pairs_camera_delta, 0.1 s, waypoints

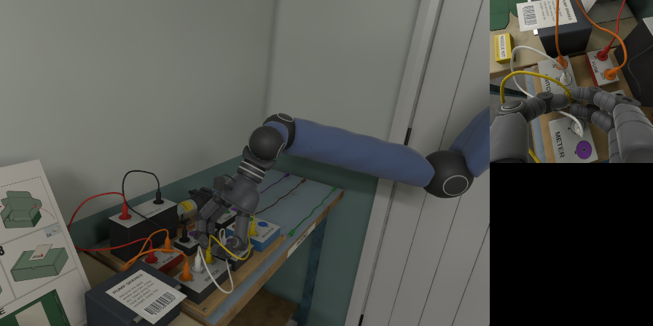R -75 190 718, -46 89 -3, -64 -31 71, 2, tips 0 -16 159, 15 8 159, -15 8 158. Base. Camera 1304, 8 -94 -33

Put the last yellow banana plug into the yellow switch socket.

position x=+0 y=+15 z=+5 rotation rx=+0.2 ry=+0.1 rz=-0.4 grip=-2 thumb thumb_x=+0 thumb_y=+7 thumb_z=-3 index index_x=+0 index_y=-5 index_z=-1 middle middle_x=+0 middle_y=+1 middle_z=+0 | base forward=+0 left=+0 turn_left=+0.0
